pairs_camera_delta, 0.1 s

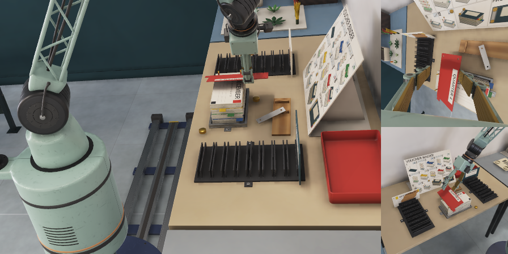R 198 -211 1666, 18 38 91, -4 92 -38, 98. Camera 942, -13 -82 -56

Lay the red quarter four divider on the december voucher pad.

position x=+4 y=+12 z=+21 rotation rx=-9.4 ry=+0.4 rz=+1.7 grip=+28
